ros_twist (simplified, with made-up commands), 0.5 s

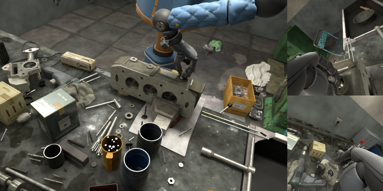R 524 79 367, 0 0 -100, 100 0 0, 96, tips 17 -13 122, 29 106 124, 6 107 125, -18 107 121. L 221 420 179, -1 0 -100, 87 -50 0, 0, tips 10 -41 121, 25 -62 125, 6 -51 122, -14 -43 56. Camera 712 892 647, -42 -61 -68, -87 49 9

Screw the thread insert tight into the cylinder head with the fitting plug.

right_twist: {linear: {x: 0.000, y: 0.000, z: 0.000}, angular: {x: 0.00, y: 0.00, z: 0.00}}
right_gripper: {position: 0.096}
right_thumb: {thumb_x: 0.000, thumb_y: 0.000, thumb_z: 0.000}
right_index: {index_x: 0.000, index_y: 0.000, index_z: 0.000}
right_middle: {middle_x: 0.000, middle_y: 0.000, middle_z: 0.000}
right_ring: {ring_x: 0.000, ring_y: 0.000, ring_z: 0.000}
left_twist: {linear: {x: -0.001, y: 0.003, z: 0.004}, angular: {x: 0.00, y: 0.00, z: 0.03}}
left_gripper: {position: 0.000}
left_thumb: {thumb_x: -0.008, thumb_y: 0.060, thumb_z: 0.025}
left_index: {index_x: 0.004, index_y: -0.053, index_z: 0.027}
left_middle: {middle_x: 0.000, middle_y: -0.023, middle_z: 0.012}
left_ring: {ring_x: 0.000, ring_y: 0.000, ring_z: 0.000}
